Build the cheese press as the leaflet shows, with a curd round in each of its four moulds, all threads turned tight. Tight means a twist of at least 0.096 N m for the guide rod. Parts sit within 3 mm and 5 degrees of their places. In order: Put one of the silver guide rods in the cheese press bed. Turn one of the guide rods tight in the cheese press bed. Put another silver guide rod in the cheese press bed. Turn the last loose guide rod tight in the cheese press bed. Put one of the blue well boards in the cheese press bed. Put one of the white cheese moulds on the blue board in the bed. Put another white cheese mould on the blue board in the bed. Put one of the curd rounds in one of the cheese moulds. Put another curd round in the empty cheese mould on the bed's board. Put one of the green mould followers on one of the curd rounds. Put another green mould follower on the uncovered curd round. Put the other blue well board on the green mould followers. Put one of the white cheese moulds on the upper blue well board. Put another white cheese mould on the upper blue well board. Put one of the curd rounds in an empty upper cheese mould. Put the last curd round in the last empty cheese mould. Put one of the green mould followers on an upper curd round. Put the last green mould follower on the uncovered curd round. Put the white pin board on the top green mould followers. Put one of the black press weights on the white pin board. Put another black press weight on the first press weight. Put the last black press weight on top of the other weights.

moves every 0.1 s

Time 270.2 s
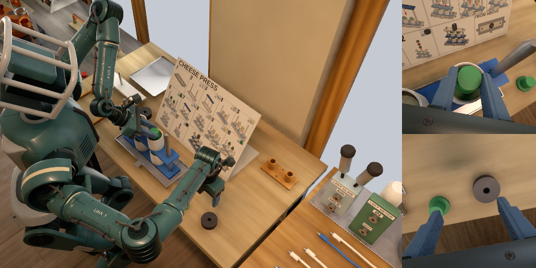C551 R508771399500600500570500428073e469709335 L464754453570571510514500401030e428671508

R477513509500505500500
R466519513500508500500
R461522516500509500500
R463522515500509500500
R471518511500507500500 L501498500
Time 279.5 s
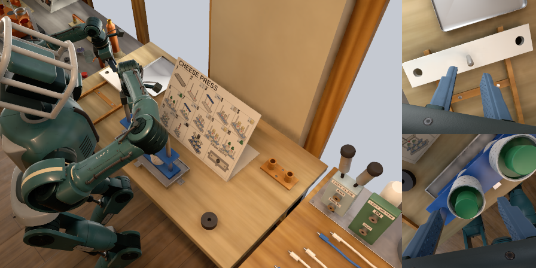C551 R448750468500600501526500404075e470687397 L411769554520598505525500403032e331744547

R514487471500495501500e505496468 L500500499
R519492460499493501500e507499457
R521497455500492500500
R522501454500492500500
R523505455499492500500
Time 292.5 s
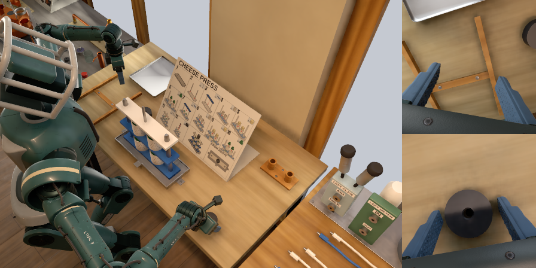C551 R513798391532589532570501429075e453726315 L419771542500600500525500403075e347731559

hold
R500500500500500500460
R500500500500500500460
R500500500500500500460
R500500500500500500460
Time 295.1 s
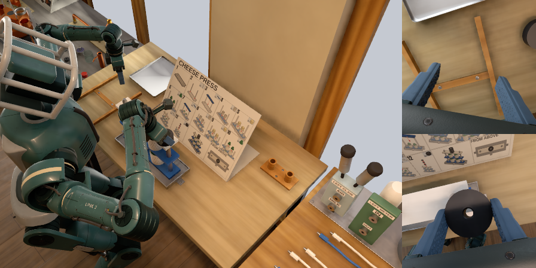C551 R474732435532589532570500429056e467694341 L419771542500600500525500403075e347731559

R472477539e504471543
R472480541e502473546
R472485542e500476548
R473490541e497479547
R477495535e495485540 Le501503500
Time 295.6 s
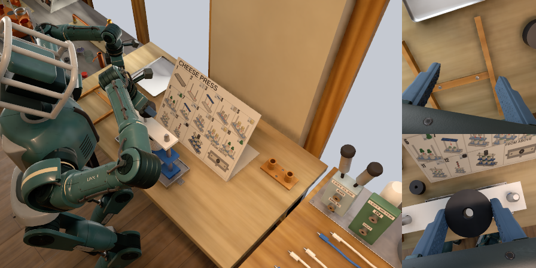C551 R459725457532589532570500429056e468680367 L419771542500600500525500403075e347731559

R482497528e495490531
R491499515e497495516
hold
R500499499
hold
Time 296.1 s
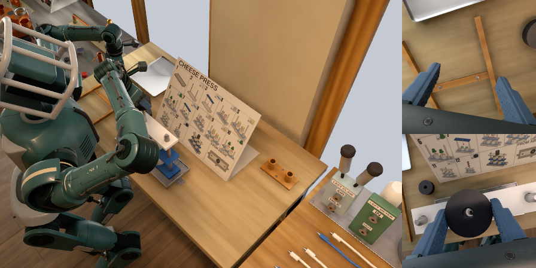C551 R455725462532589532570500429056e466677375 L419771542500600500525500403075e348732559

R500500500
R500509499
R500519498
R500526498
R500528499
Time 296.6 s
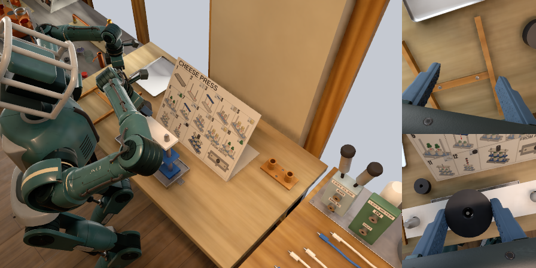C551 R455734462532589532570500429056e468679376 L419771542500600500525500403075e348732559

R499526499
R499522499500499500500
R499518499
R500514500e501502503
R500510500
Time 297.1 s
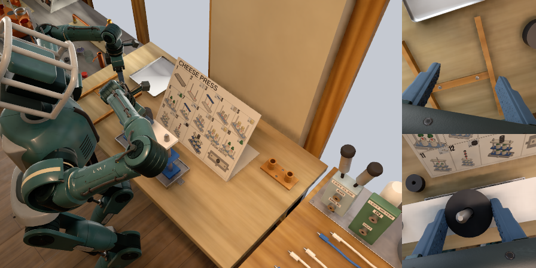C551 R455745462532589532571500429056e471684378 L419771542500600500525500403075e348732559

R500507499
R499504499
hold
hold
R500500500
R500501500499500500519 L501501499
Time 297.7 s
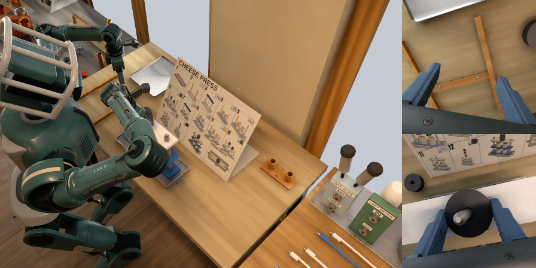C551 R455746462532589533571501429056e471684378 L419771542500600500525500403075e348732559

L506504493500502500500
L512507486500503501500
L520511478500504501500
L525514473500505500500
L527516470500505499500
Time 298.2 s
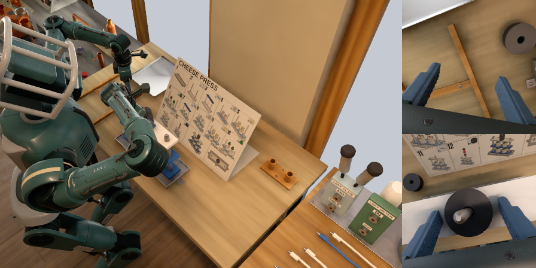C551 R455747462532589532571500429075e471684378 L428776531500600500518500402075e359725563

R500498500 L528517469500505499500
R500488500 L528518469500506500500
R502479501 L527519471499506500500e550483499
R509479504499500501500 L522517476499504499500e541486496
R519485508498500503500 L517514482500503499500e531492496
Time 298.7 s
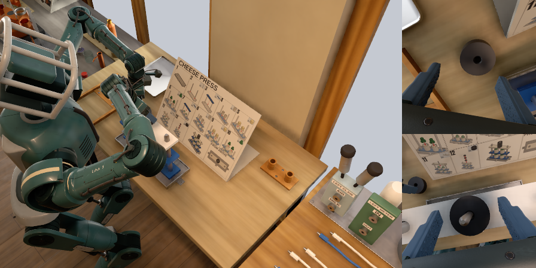C551 R458739463531590531571500430075e470682377 L442786516500600500509500400075e385716564

R532496508496501505500 L509508491
R542506504494501506500
R544513492494500506500
R544517478494500506500e509517481
R542520469495500505500
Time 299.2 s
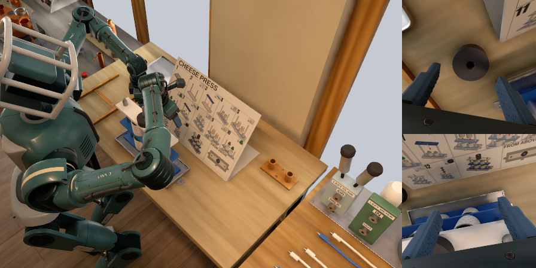C551 R480744459520596521570501429075e475691373 L444787515500600500508500400075e389715563

R539520465495500504500
R536521463495500505500
R536521463495500505500
R535522463495500505500e501514480
R535523462494501505500
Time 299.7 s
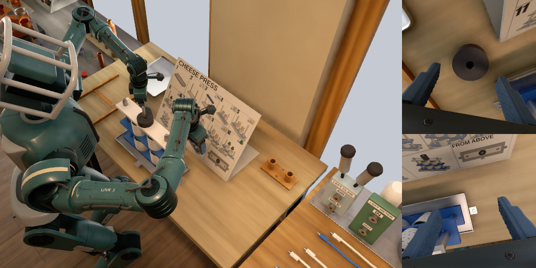C551 R501756438511599512571501429075e477701360 L444787515500600500508500400075e389715563

R534523461494501505500
R532523460495500505500
R531522459495500504500
R529521461495500504500
R524519466495500504500e500507495
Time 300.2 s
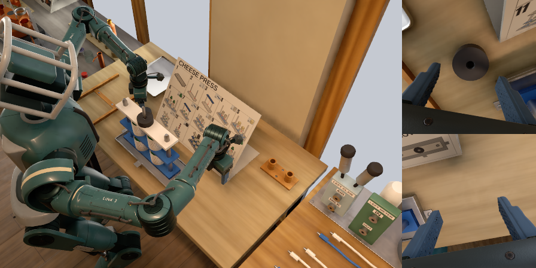C551 R518768417501600503570501429075e477710352 L444787515500600500508500400075e389715563

R518515474497500503500
R511507486498500501500
hold
hold
hold
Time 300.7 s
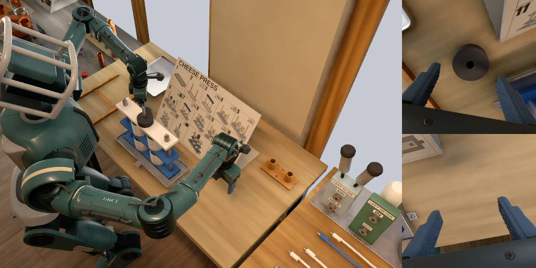C551 R521771411499600500570500429075e477711351 L444787515500600500508500400075e389715563

hold
R500500500
L501506499
L501517499
L501523499
L501522500
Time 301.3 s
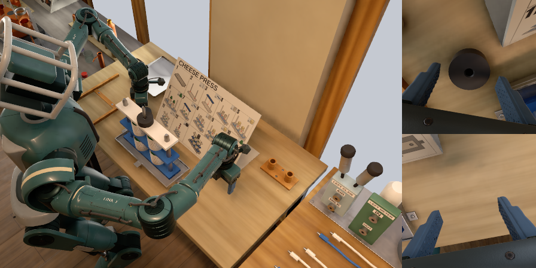C551 R521771411500600500570500429075e477711351 L444794514500600500508500400075e391717563

L501518500
L500514500
L499510500
hold
hold
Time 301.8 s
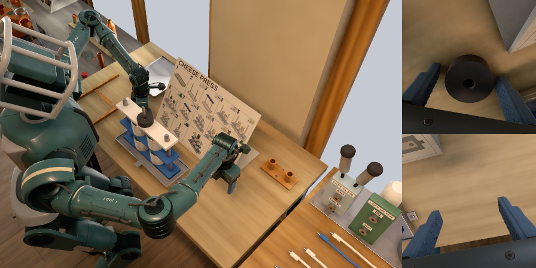C551 R521771411500600500570500429075e477711351 L444800514500600500508500400075e393719562

hold
L500500500500501500460
L500500500500501500460
L500500500500500500460
L500500500500500500460
L500500500500500500490
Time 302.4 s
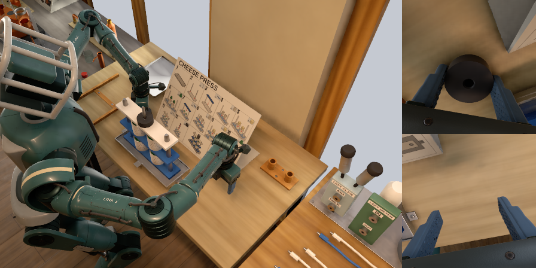C551 R521771411500600500570500429075e477711351 L444800514500600500507500400058e393719562

L500500500500500500490
L500496500500500500490
L500489500
L502477498
L504464495
L506455491e503482497
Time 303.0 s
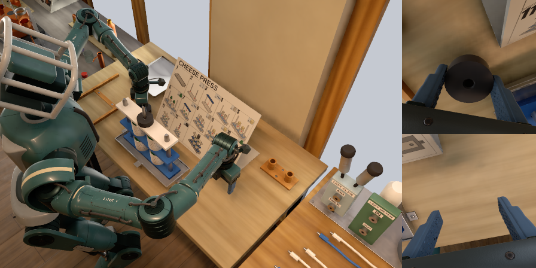C551 R521771411500600500570500429075e477711351 L445791514500600500507500400058e392717563

L509452486e509477495
L511452481
L510453479
L509454478
L508454476500501500500
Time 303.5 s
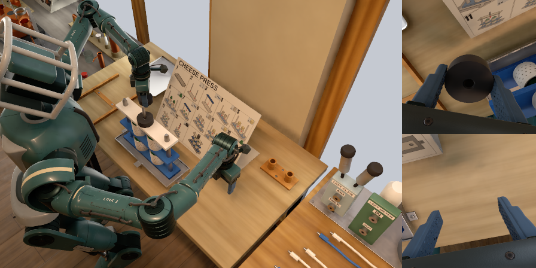C551 R521771411500600500570500429075e477711351 L449765504500600500507500400058e399705558

L508454475e518473485
L507455474e516472483
L506456473500501500500e515473482
L505457472e515474480
L505459470
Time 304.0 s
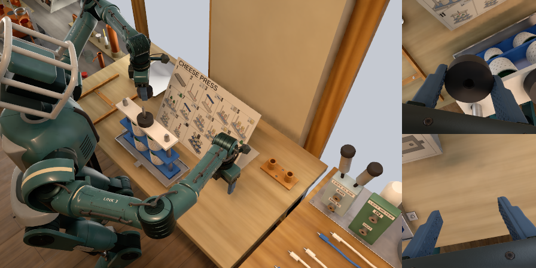C551 R521771411500600500570500429075e477711351 L453741489500600500506500400058e408690549

L505461466500501500500
L505467461
L504476457500501499500
L503486458e517482469
L501495464e514486473
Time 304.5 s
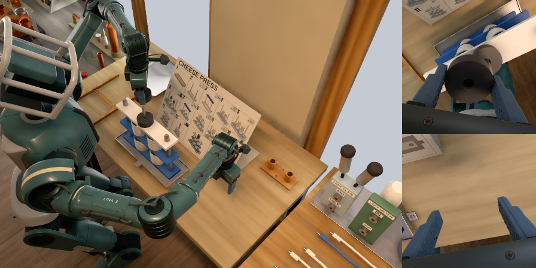C551 R521771411500600500570500429075e477711351 L455726468500600500504500400058e419678532

L501499476e510493482
L500500490e505498493
Le501500499
L500499501
hold
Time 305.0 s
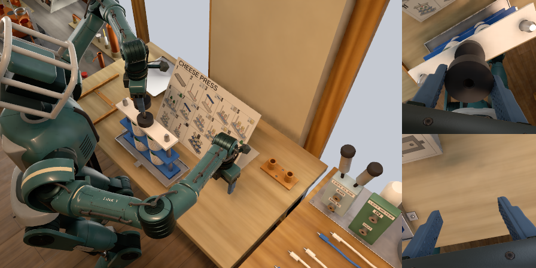C551 R521771412500600500570500429075e477711351 L455726461500600500504500400058e422677528

L500505499
L500518499
L500525499
L500525500
L500521500500501500500e503505502
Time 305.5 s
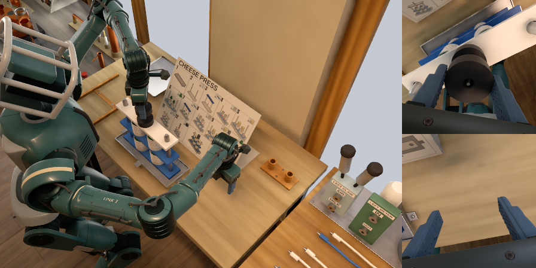C551 R521771411500600500570500429075e477711351 L455735461500600500504500400058e424680529

L500516500
L500512500500500500500
L500510500
L500506500
L500502500
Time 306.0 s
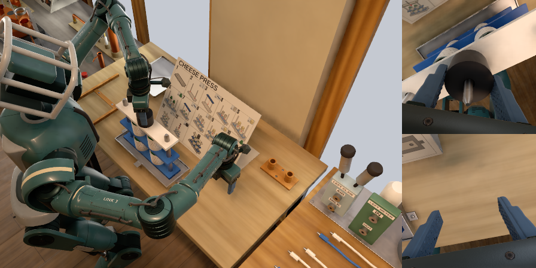C551 R521771411500600500570500429075e477711351 L455742461500600500503500400058e425682529

hold
hold
L500501500500500500517
hold
hold
hold
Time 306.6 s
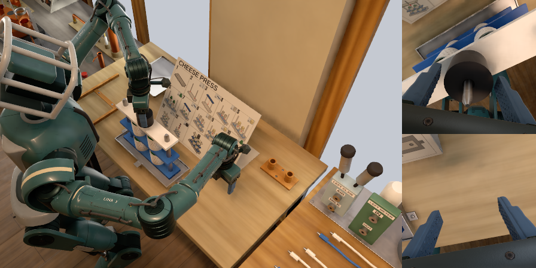C551 R521771411500600500570500429075e477711351 L455743461500600500503500400075e425682529

hold
hold
L500494500
L500483500
L496479504500502499500
L489482511500504499500
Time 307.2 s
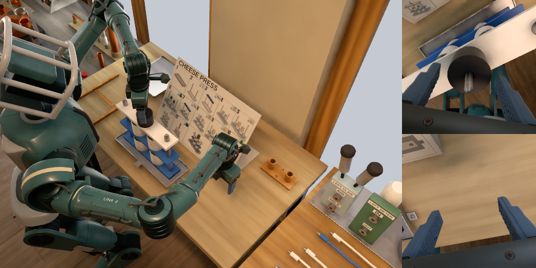C551 R521771411500600500570500429075e477711351 L455737462501600500502500400075e424681530

L483489523500507498500
L479497536500510496500e467508535
L482505545499512495500e462517541
R500499500 L490511550499513495500e462528542
L501514552499512496500e465534537
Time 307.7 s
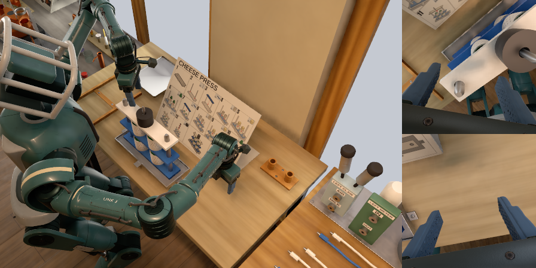C551 R521771411500600500570500429075e477711351 L446736482509600498483499401075e407688548

L511516552500510497500e469533529
L517517550500509497500e473529522
L521517549499508497500
L523518548499508497500
L524519548500508497500
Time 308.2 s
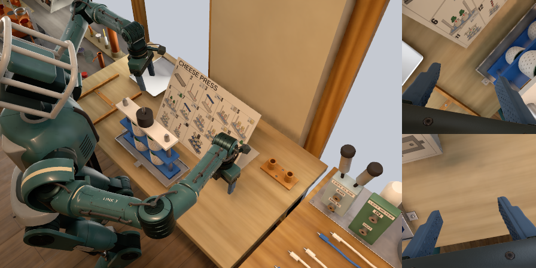C551 R521771411500600500570500429075e477711351 L455746509514599494467499406075e392704560

L524519547500508497500
L524519546499508497500
L524520546499508496500
L525521545499508496500
L528523543498508497500e505506500
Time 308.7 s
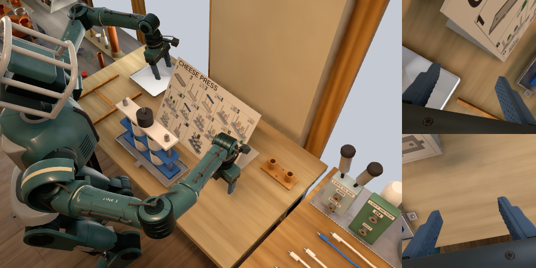C551 R521771411500600500570500429075e477711351 L467756534518598490452500412075e387713563

L532525540498508497500e513503498
L536526533499508496500
L540527527499508496500
L543528519499508497500
L544528511498508497500
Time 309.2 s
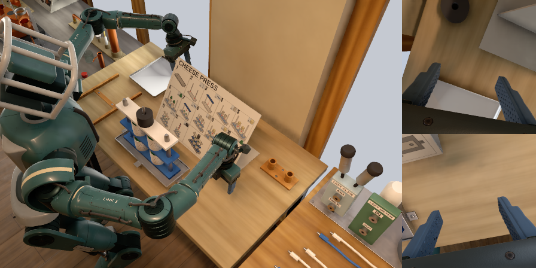C551 R521771411500600500570500429075e477711351 L487771551521596483439499421075e401716560

L545528501498507497500
L546529493499507497500e544514478
L542528487499506497500e542512476
L533523485499505497500
L522515488499503498500
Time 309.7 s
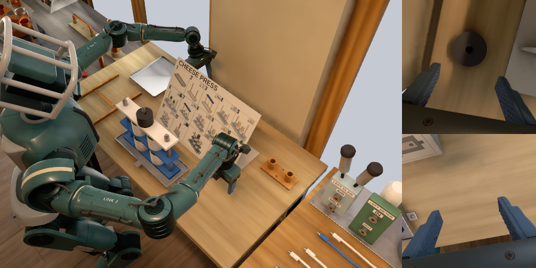C551 R522771411500600500570500429075e477711351 L508785548522595477429499429075e422723549

L511507493
hold
hold
hold
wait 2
L501500499
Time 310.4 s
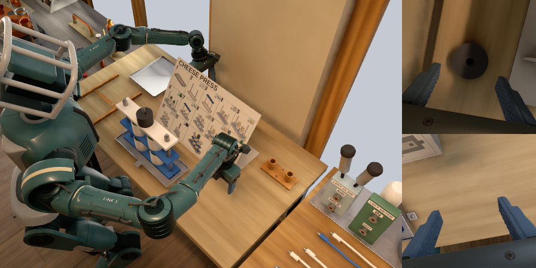C551 R521771411500600500570500429075e477711351 L510787547523595476429500430075e425725547

hold
hold
L500500500
hold
L502505498
L505514495
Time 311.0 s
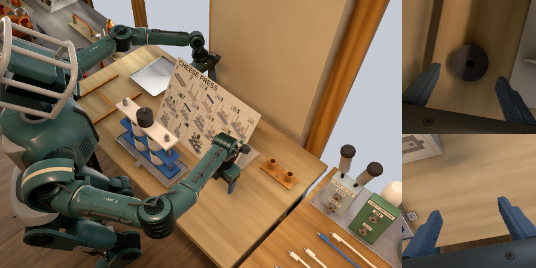C551 R521771411500600500570500429075e477711351 L511789546523594476429500430075e425725547

L506520493
L505521494
L504519495
L504516496
L503510497
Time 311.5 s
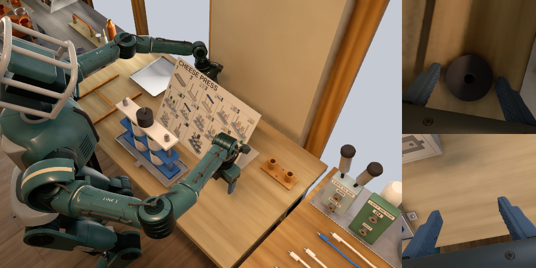C551 R521771411500600500570500429075e477711351 L514799543523595476429499430075e429731543

L501504499
hold
hold
L500500500
L500500500500500500460
L500500500500500500460
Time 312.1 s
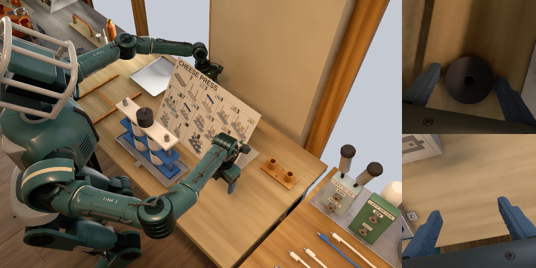C551 R521771411500600500570500429075e477711351 L514799543523595476429500430070e429732543

L500500500500500500460
L500500500500500500460
L500500500500500500490
L500500500500500500490
L500496500500500500490
L500488500
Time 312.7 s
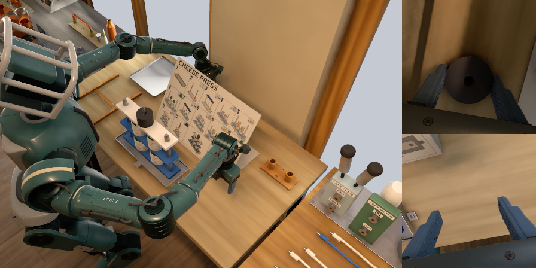C551 R522771411500600500570500429075e477711351 L514799543522595476429499430058e429731543

L495475503
L486463508e483478517
L476457512e472476523
L467458514500501500500e465477525
L461462513e459480524
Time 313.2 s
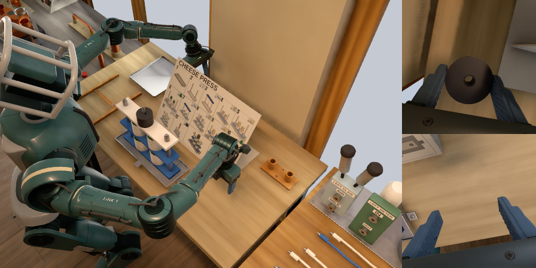C551 R522771411499600500570500429075e477711351 L502779548523595477428500430058e418721552

L457465509
L456466503
L455466496
L457467487
L458468480
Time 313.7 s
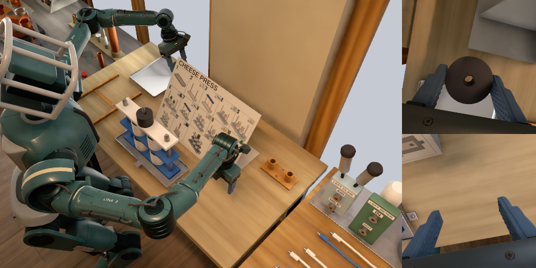C551 R522771411500600500570500429075e477711351 L478761546523595477428501430058e393716562

L462469473
L466470467e475494503
L471471462
L477472458
L482474455
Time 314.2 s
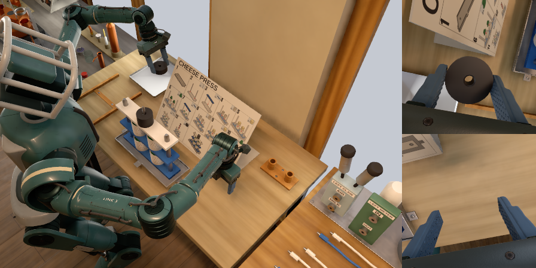C551 R521771411500600500570500429075e477711351 L463746527523595477428501430058e382713564

L487475452
L490476449
L493476448e521480493
L495478448e524476490
L496479448e527474487
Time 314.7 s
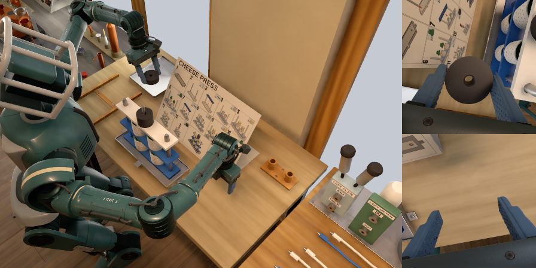C551 R521771411500600500570500429075e477711351 L458734499523595477428500430058e391704560

L496480448e529473483
L496481447500500500500e531472479
L497483447e531472476
L497486447e530473473
L497490451e526476473
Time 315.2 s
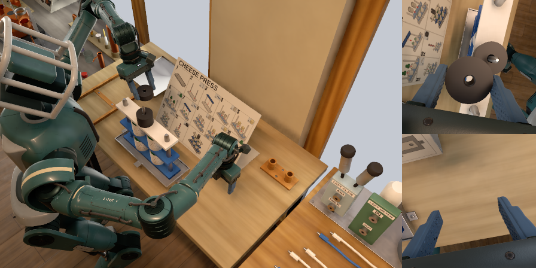C551 R522771411500600500570500429075e477711351 L456726470523595477428500430058e407689549

L498494459e521481475
L499497473
L499498489
hold
L500498501
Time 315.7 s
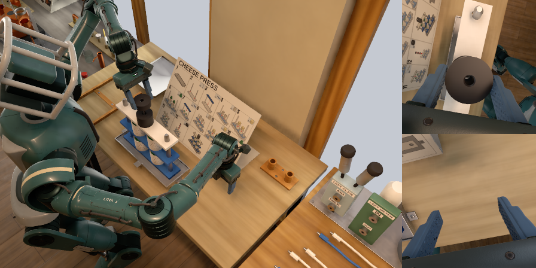C551 R521771411500600500570500429075e477711351 L456725461523594476428500431058e414684541

hold
L500505500
L500516501
L500521501
L500519500
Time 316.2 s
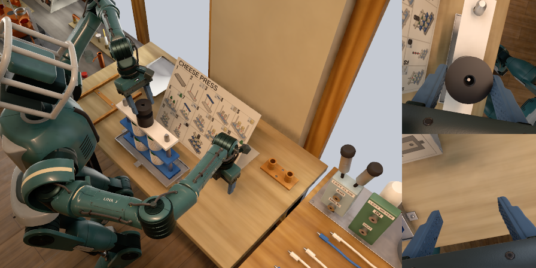C551 R522771411500600500570500429075e477711351 L456732461523595477428500431058e415686542

L500515500
L500511500
L500507500
hold
hold
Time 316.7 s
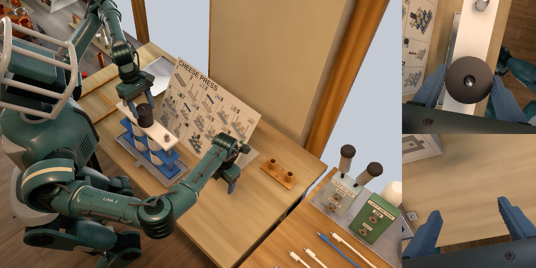C551 R521771411500600500570500429075e477711351 L456736461523594476428500431058e416688543

L500501500500500500517
hold
hold
hold
L500499500
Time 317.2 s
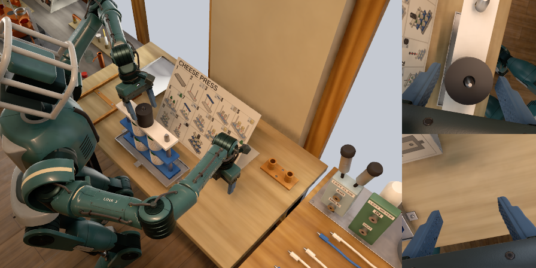C551 R521771411500600500570500429075e477711351 L456736461523594476428500431075e416688543

L500489500e497493498
L499480502e494490497
L498481509501500501500
L496488518502500502500
L494497532502500502500
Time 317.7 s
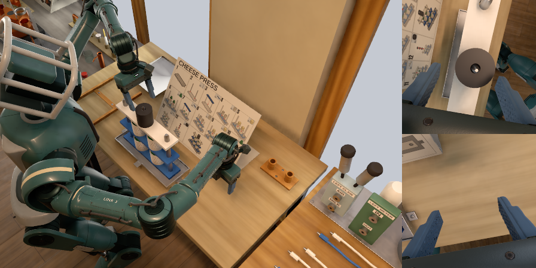C551 R522771411500600500570500429075e477711351 L455729466521595478428500431075e412686544

L491505543503500503500
L489512549503500503500
L489517550504500503500e467523524
L489520551504500504500e466523521
L489520550504500504500e468525518
